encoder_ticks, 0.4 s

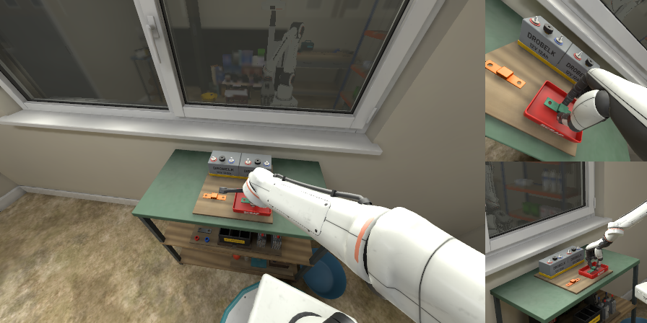R joints -49 -10 136 -51 33 57, 398 312 49, 0 0 -100, 96 29 0, 7, tips 22 47 177, 23 87 178, 9 64 89, -14 61 80, -31 60 72. Torso joints 353. Camera 16 192 644, 66 30 -69, 41 -91 0
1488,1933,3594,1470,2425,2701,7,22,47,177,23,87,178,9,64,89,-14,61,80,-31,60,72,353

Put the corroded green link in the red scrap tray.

1488,1945,3603,1446,2405,2739,8,22,46,177,22,88,178,9,63,89,-14,62,79,-30,59,73,353
